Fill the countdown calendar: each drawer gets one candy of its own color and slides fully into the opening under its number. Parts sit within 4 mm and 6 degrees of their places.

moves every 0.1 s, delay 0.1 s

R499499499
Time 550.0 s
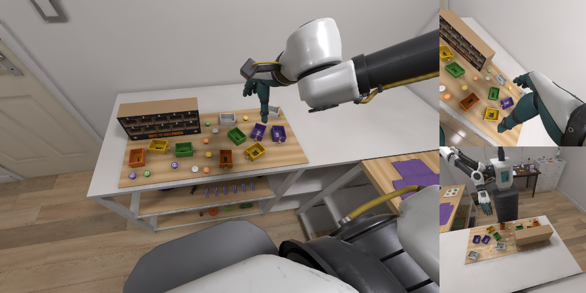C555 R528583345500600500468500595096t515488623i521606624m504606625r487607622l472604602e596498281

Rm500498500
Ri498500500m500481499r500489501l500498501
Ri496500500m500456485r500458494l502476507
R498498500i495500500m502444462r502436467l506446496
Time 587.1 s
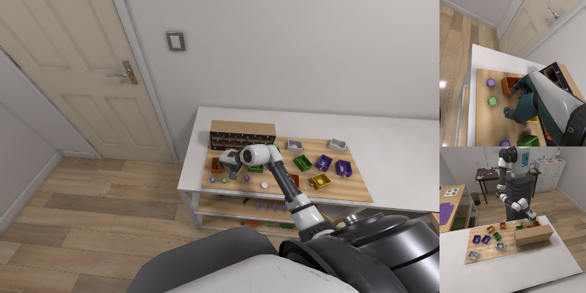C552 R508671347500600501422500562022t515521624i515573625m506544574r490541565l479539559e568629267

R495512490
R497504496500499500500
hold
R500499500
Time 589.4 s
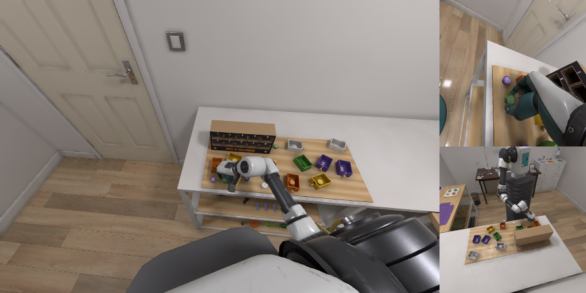C552 R507680342500600500419500559011t515529624i516565626m507544571r490541563l479539557e565631262

R529470515500499499500m500500497r500501497l500501498
R547474523
R557481528500500499500
R561488529500502500500
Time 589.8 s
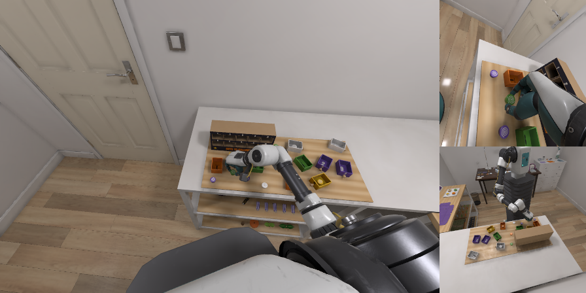C552 R519670349501600500419501558011t515529624i515565626m507544567r490541560l479540554e575626268

R559495528500504500500
R549500523500505500500
R537506517500505500500
R523508509
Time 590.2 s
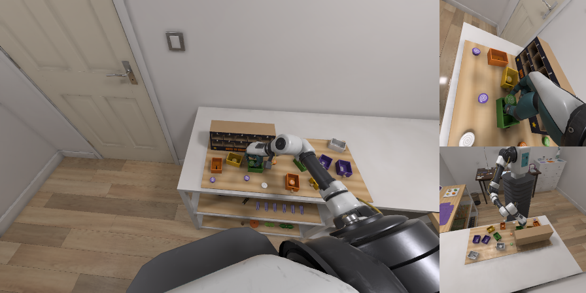C552 R540669359500600500421500562011t515529624i515565626m507544567r490541559l479540554e588616274

R510505503500502500500
hold
hold
hold
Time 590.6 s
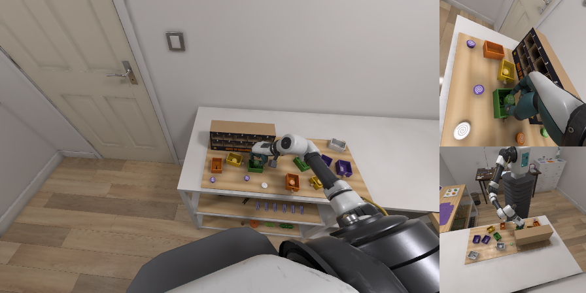C552 R544671360500600500423500564011t515529624i515565626m507544567r490541559l479540554e590615274

R499499500
R499503500
R500512500501499500500
R500517499
R500516499
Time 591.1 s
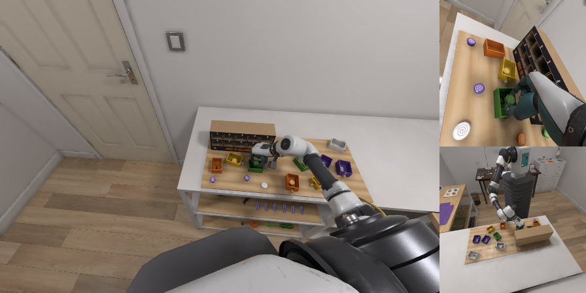C552 R545674361500600500423500563011t515529624i515565626m507544567r490541559l479540554e589615274

R499509499
hold
hold
hold
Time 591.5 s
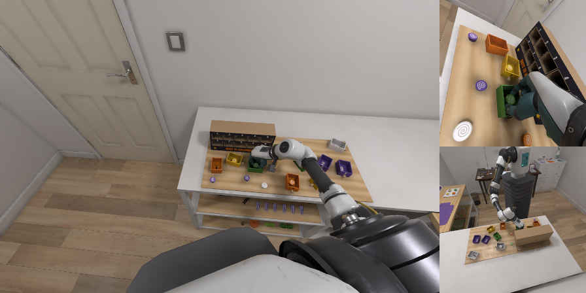C552 R545678360500600500422500563011t515529624i515565626m507544567r490541559l479540554e587617274

Rt500503499i500497499
Rt500501500i500499500
R499499500t500498500i500502500
Rt500496500i500504500
Rt500496500i500504500
hold
Rm500500502r500500502l500500502
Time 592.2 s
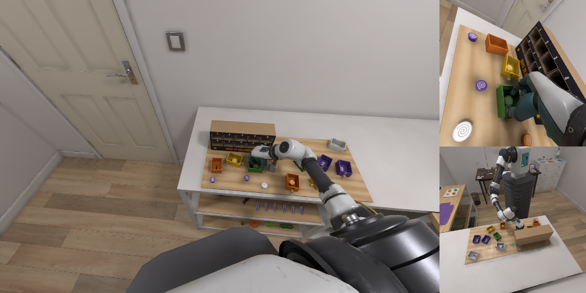C552 R545678361500600500422500563016t515525624i515569626m507544567r490541559l479540554e587617274

Rm500500505r500499504l500499503
R499492499m500499503r500499504
R499482499m500500502r500500502
R493476493500495500500m500500502r500500502l501500501
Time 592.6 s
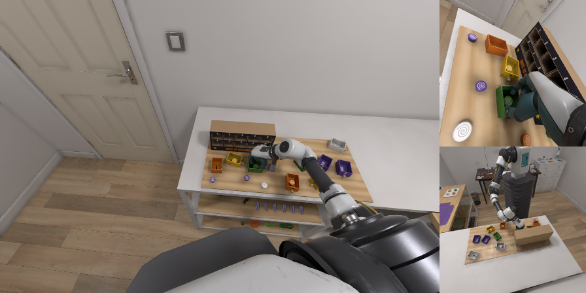C552 R544676360500600500422500563018t515524624i515570626m507543571r490540563l478539557e587617274

R483479482500485500500r500500502l501500502
R474490471500477500500m500500502
R472503466500474500500m500500502
R476512470499478500500r500500501
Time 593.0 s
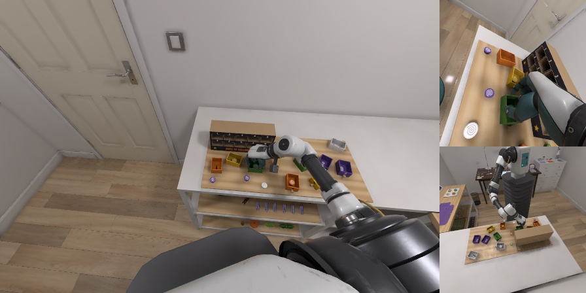C552 R538671353500600501411500546018t515524624i515570626m507543573r490540565l479539559e589616273

R483516476499483500500
R490513486500489500500
R495507493
hold
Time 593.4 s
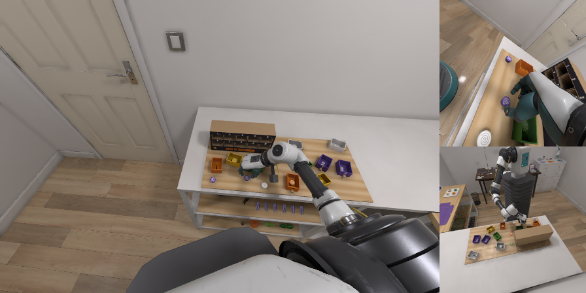C552 R533676345500600501404500527018t515524624i515570626m507543574r490540566l479539559e584620270

hold
hold
R500505500499501499500t500496500i500503500
R500511501
R500513500
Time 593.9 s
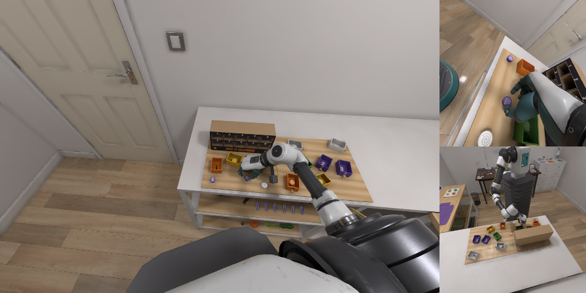C552 R533678345500600500404501527020t515522624i515572626m507543574r490540566l479539559e584621270

R499509500
R499504500
R499501500
hold
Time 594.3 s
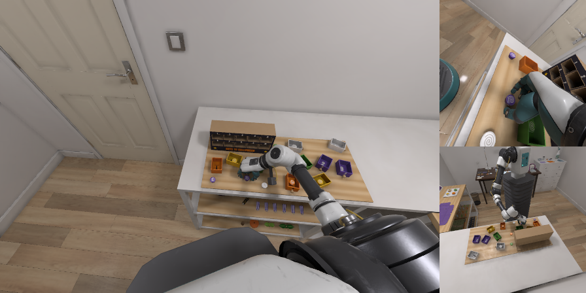C552 R533681345501600500404501527023t515520624i515573626m507543574r490540566l479539559e582622270

hold
Rt500512500i500489500
Rt500505499i500494499m500500499r500500499
Rt501507499i501492498m500500497r500500497l500500498
Rt501506499i501493498l500500497
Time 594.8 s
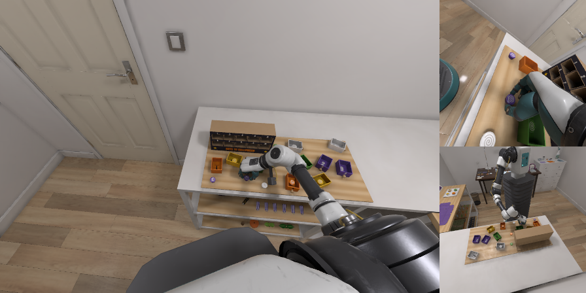C552 R533681345501600500404501527013t515527624i515567625m507543574r490540565l479539559e581622270

Rm500500497r500500497
Rm500500497r500500497l501500497
R500493499m500500497r500500497
R501482500m500500497l500501498
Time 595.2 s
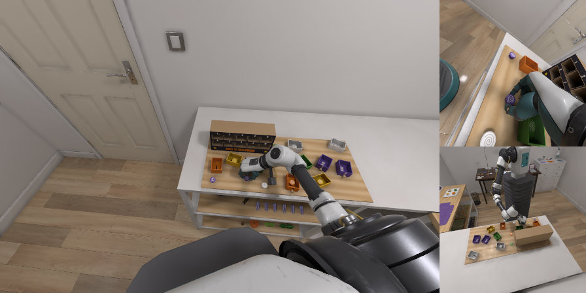C552 R533681345501600500404501527011t515528624i516565625m507544570r490540561l479539556e581622270

R511474502498504500500m500500497r500501498
R528472507496510499500l500501499
R545476511494517498500
R555482514494521497500
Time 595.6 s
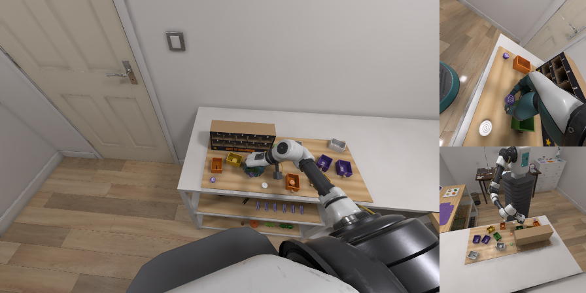C552 R540673347501600496406502535011t515528624i516565625m507544566r490541559l479540554e588618271

R560488515494524497500
R562492515495525497500
R562494516496525497500
R561496515497525497500
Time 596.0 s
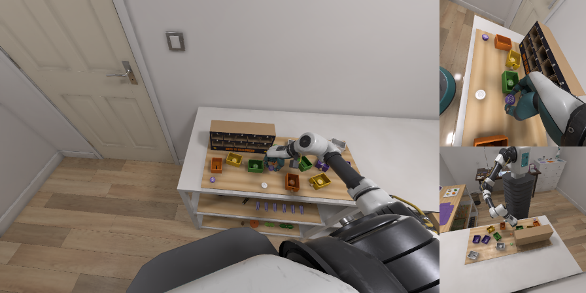C552 R562669352502599488422509562011t515528624i516565625m507544566r490541559l479540554e600606272

R561497515499526497500
R562497514500527497500
R563497513501527497500
R562498512502526497500
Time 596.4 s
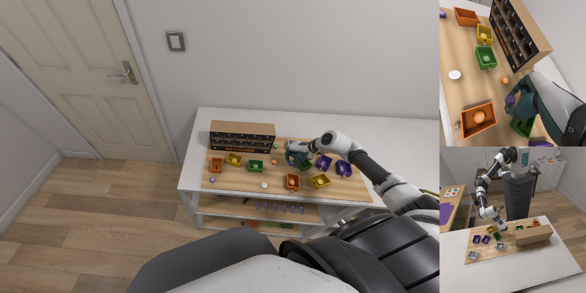C552 R587668358500599486448513585011t515528624i516565625m507544566r490541559l479540554e608595272

R561499511504526497500
R561499510505526497500
R560500508506526497500
R556501506507524497500
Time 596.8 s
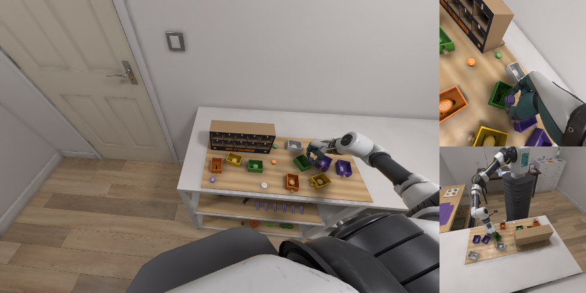C552 R610668363499600490481509598011t515528624i516565625m507544566r490541559l479540554e612589271

R546504504507520497500
R534506503506516498500
R520506501504510499500
R509502500
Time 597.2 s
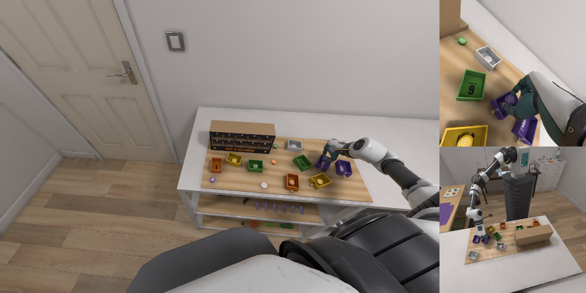C552 R627670365500600499507501600011t515528624i516565625m507544566r490541559l479540554e612589271

hold
R498498500500500499500
hold
hold
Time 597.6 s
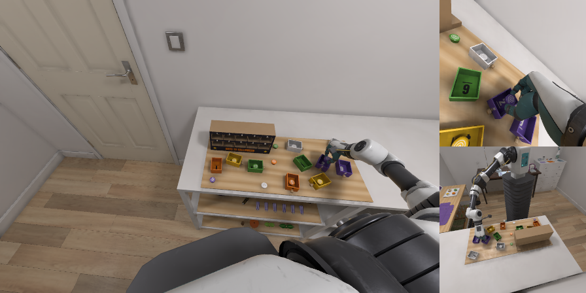C552 R629671365501600500509500600011t515528624i516565625m507544566r490541559l479540554e611590271

R497507499
R497515498
R497518498500500501500
R498513499
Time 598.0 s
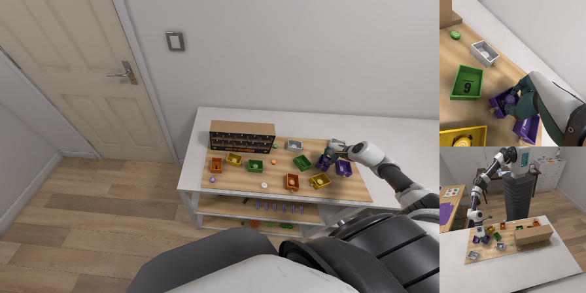C552 R629675365500600500509500600011t515528624i516565625m507544566r490541559l479540554e610593272

R498506500
hold
hold
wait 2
Rt499505498
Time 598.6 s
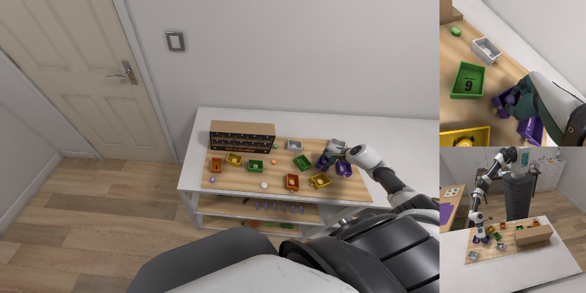C552 R629678365500600500509500600011t515528624i516565625m507544566r490541559l479540554e607597273

R498497499
R497497499
hold
hold
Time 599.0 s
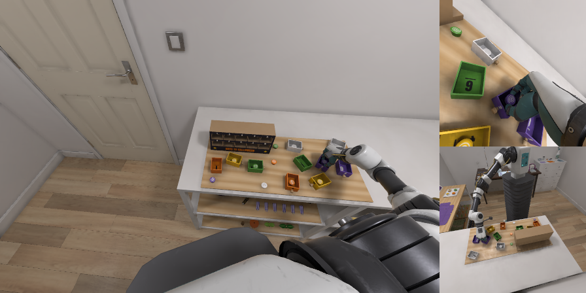C552 R628678365500600500509500600011t514528623i516565625m507544566r490541559l479540554e607596272

hold
Rt500502500i500498500
Rt501500500i500499500
Rt500498500i500502500
Rt500496500i500504500
hold
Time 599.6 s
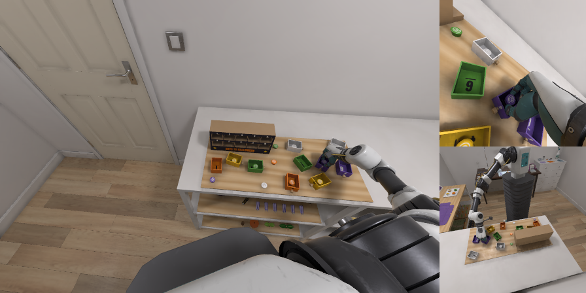C552 R628678365500600500509500600013t514527624i515566625m507544566r490541559l479540554e607596272

Ri500503500
Ri500502500
Ri500502500
Rt500498500
hold
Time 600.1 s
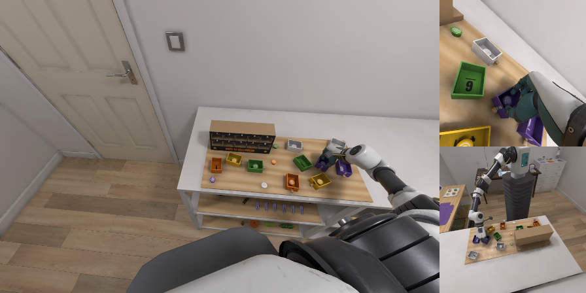C552 R628677365500600500509500600017t514525624i515570625m507544566r490541559l479540554e607596272

R499495500
R499491500
R499486500m500500501r500500501l500500501
R498483499t501499501i500501500m500500504r500500502l500500502
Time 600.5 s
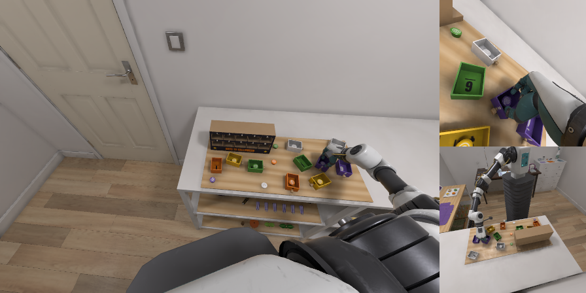C552 R629676365500600500509500600019t514523624i515571625m507544566r490541559l479540554e608596272

R498485499m500500506
R498490499m499500506r500500502
Rt501499500r500500502l500500502
hold
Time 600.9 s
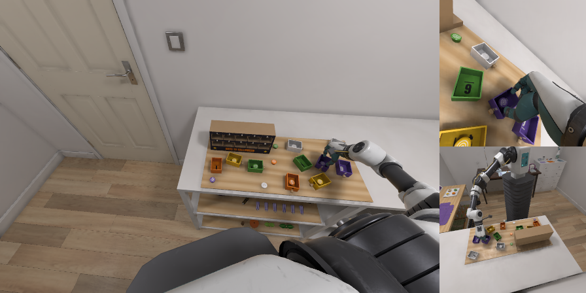C552 R628672365500600500509500600020t514522624i515572625m507543572r490541561l478540555e611591271

Rm500500501r499500502
R498498500500499499500t500494500i499506500r499500502l500500502
R498496499500495497500t500486500i500514500
R497495497501489495500r500500502
R496493495502483492500i500508500l501499501
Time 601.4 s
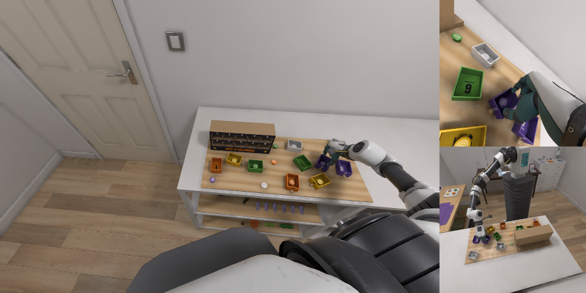C552 R628672365501600500506500600029t515516624i515578625m506543574r490541564l478540558e611591271

R494493494502477490500r500499501
R493493494503474489500
R493494494504473488500
R493496493505473487500
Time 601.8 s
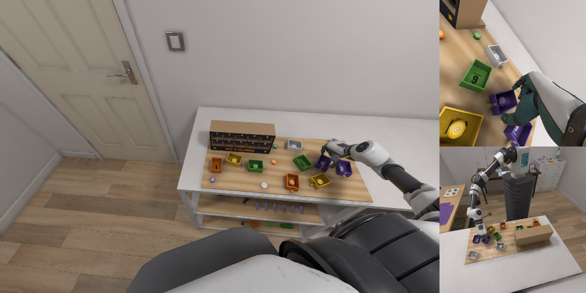C552 R627670363512599505479498598042t515507624i515586625m506543574r490540566l479539559e613589269

R493496493506473487500
R492498492507473487500
R493500492507475487500
R494503493507477488500
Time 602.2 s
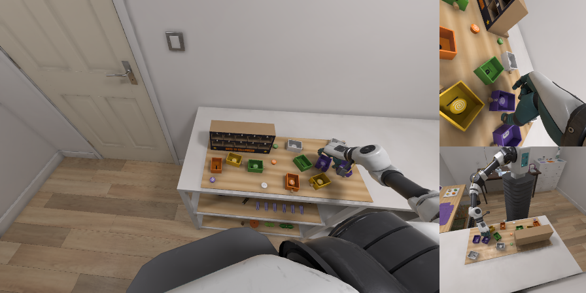C552 R625669361524595519446497584042t515507624i515586625m506543574r490540566l479539559e614588265

R494504494507479489500
R495506495507483491500
R496506496505488493500
R498504497503494496500
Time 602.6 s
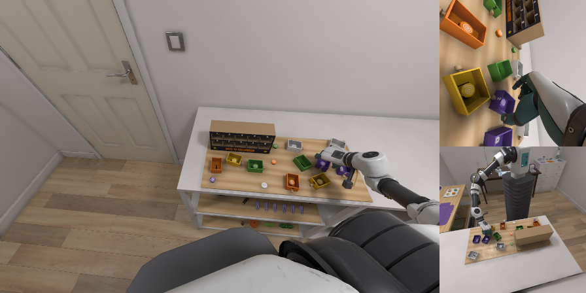C552 R624671360530589535425499566042t515507624i515586625m506543574r490540566l479539559e614590262

hold
R499499499
hold
hold
R500507500500498500500
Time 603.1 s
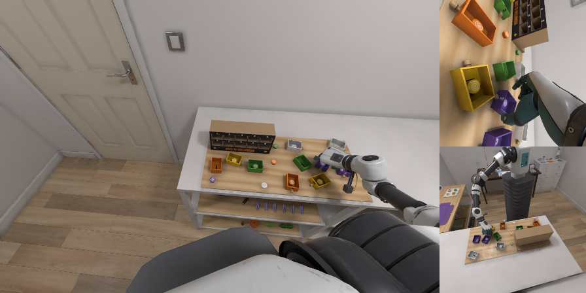C552 R623672359531587539421500562042t515507624i515586625m506543574r490540566l479539559e613591261

R501515501500496500500
R501517501
R499512501
R499505500
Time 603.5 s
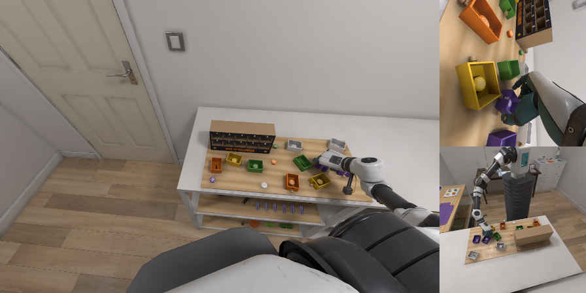C552 R624677360529587540419500559042t515507624i515586625m506543574r490540566l479539559e609598262

R498501500
hold
hold
hold
Rt500513500i500488500
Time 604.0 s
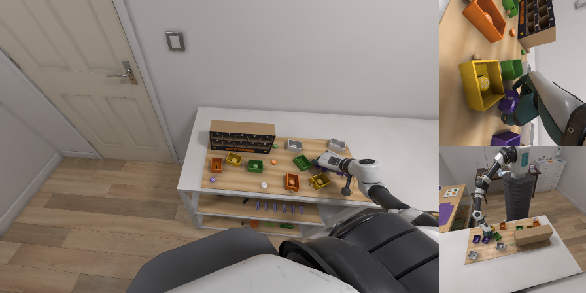C552 R624679360529587540419500559042t515507624i515586625m506543574r490540566l479539559e608600263

hold
Rt500512500i500488500
Rt500499500i500498500
Rt500504499i501492499m500500499r500500499l500500499
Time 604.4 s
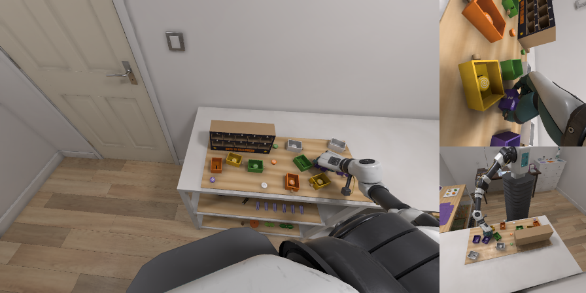C552 R624679360529587540419500559030t515515625i515578626m506543574r490540566l479539559e608600263

Rt501511499i502487498m500500497r500500497l500500497
R499493500t501514498i502486498l501500497
R499484500500500501500t501516498i501485498m500500497r500500497
R490475504502496501500t501516497i501485497m500500497r500500497l501501498
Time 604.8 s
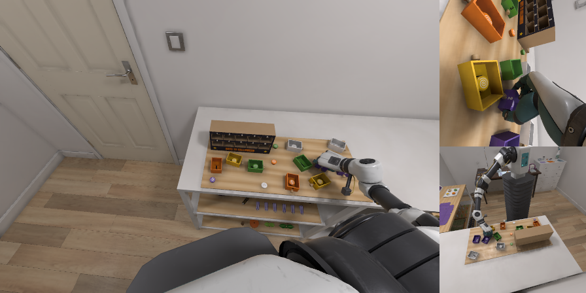C552 R624678360529587540419500559030t515515624i516576625m506543571r490540563l479539557e608599263

R474469510503489501500m500500497l501500498
R457470513504483501500t501516498m500500497r500500497l500500498
R444475510503479501500t501515498m500500497r500501497l500500498
R436483505501478501500
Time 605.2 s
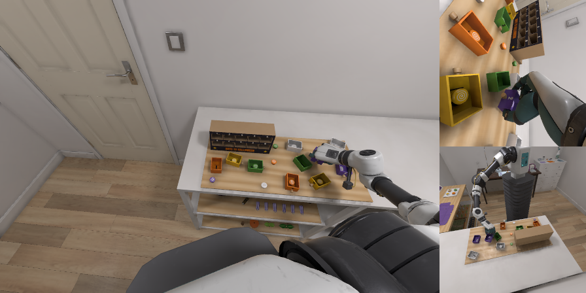C552 R613667364521585547411497546029t515515624i515576625m506543568r490540560l479539554e612592263

R432488500500479502500t501516498m500500497r500501498l500501498
R431492496500481502500
R431495493500482502500m500501498r500501498
R432495493500484501500
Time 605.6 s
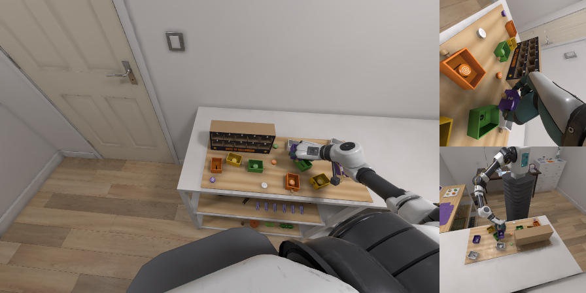C552 R587664364507585552402495520029t515515624i515576625m506543564r490541558l478540552e611594264

R432495493499486501500m500501499r500501499l500501499
R432495494499488500500
R431494496500491500500
R432493498500494500500r500501499
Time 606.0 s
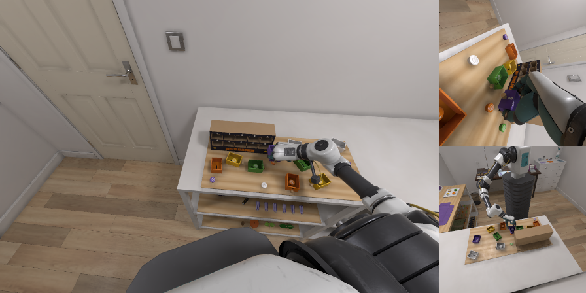C552 R561663361497586552400495503030t515515624i515576625m506545563r490542556l478541551e606602266

R432492499500497500500
R433491501
R433490503501501499500
R436489506501504499500
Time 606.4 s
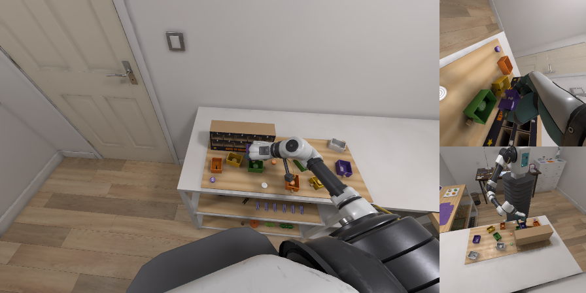C552 R536660361496585552400495499030t515515624i515576625m506545563r490543556l478541551e594613268

R440489509501506498500
R451490512501506498500
R463491515501505497500
R477494513501503497500
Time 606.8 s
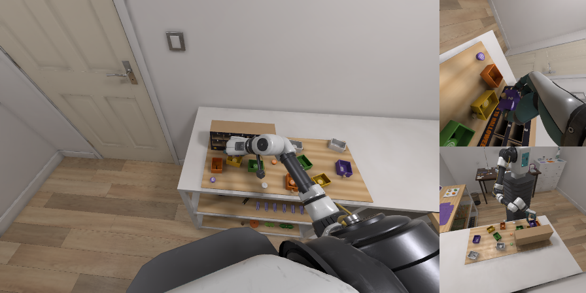C552 R515657365502585553400498506030t515515624i515576625m506545563r490543556l478541551e577623273

R489496507
hold
hold
hold
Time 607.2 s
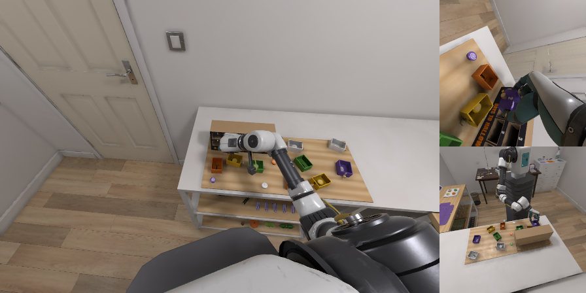C552 R511656368505584554400500508030t515515624i515576625m506545563r490543556l478541551e570625276

hold
R499500499
R500500499
hold
hold
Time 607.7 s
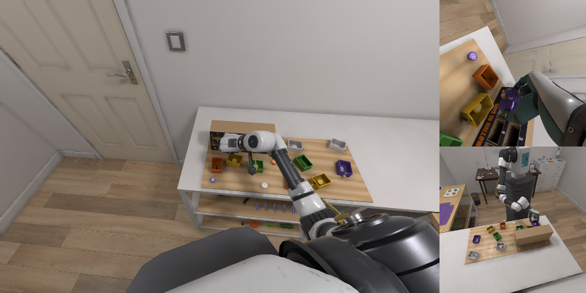C552 R511656368505584554400500508030t515515624i515576625m506545563r490543556l478541551e570625275

hold
R499499499
R499499499502501499500
R498498500503502499500
R497496502498504499500
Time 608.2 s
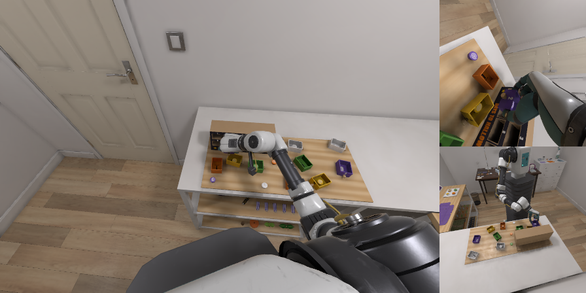C552 R512656368505584554400500508030t515515624i515576625m506545563r490543556l478541551e570625275

R496495505492506500500
R496493506489507500500
R496494505490506500500
R496493504491505500500
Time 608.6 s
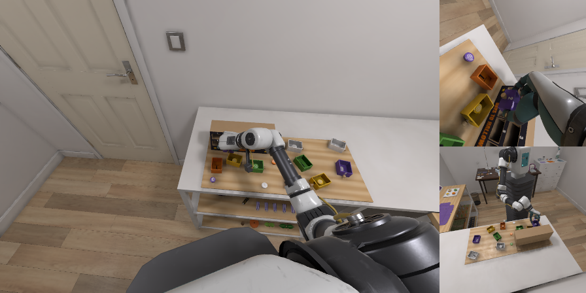C552 R511655369509588548401502515030t515515624i515576625m506545563r490543556l478541551e567625279

R497493503492504500500
R498494503495503500500
R499496503
R498496502
